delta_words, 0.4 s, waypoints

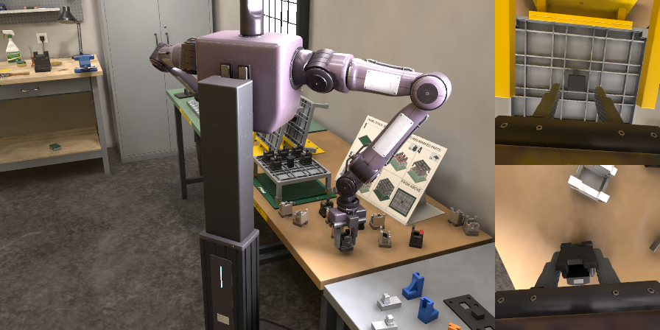R 298 866 1327, 0 100 -1, 95 1 31, 45. L 26 721 2145, 82 49 30, -34 0 94, 50. Base. Camera 906, -1 41 91, 100 2 0

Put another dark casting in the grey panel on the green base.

R right 59 up 87 away 110 cw 27 close 12 L left 1 tipaway 0 B500500500
